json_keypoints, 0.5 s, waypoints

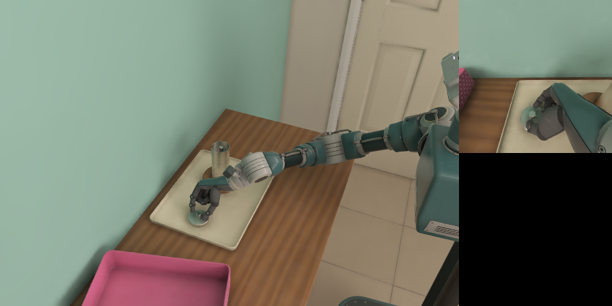R 673 94 34, 22 56 -80, 93 -37 -1, 17, tips 15 24 124, 15 70 125, 7 44 74, -10 40 66, -21 39 60. Base. Camera 326 916 1002, 23 -73 -64, -95 -31 1
{"arm": {"points": [646.1, 26.6, 130.0, 655.3, 100.9, 34.5, 690.0, 87.0, 34.3], "thumb": [14.8, 24.3, 124.0], "index": [14.9, 69.8, 125.4], "middle": [6.5, 43.7, 74.3], "ring": [-9.5, 39.9, 66.2], "little": [-21.0, 38.6, 59.7]}, "base": [0.0, 0.0, 0.000]}

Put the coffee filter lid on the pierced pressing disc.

{"arm": {"points": [645.6, 26.4, 129.8, 658.9, 99.2, 34.2, 685.6, 88.4, 34.1], "thumb": [14.9, 30.1, 124.1], "index": [14.9, 62.0, 125.5], "middle": [6.1, 43.6, 74.1], "ring": [-9.6, 39.8, 66.2], "little": [-21.2, 39.1, 59.3]}, "base": [0.1, 0.2, 0.000]}
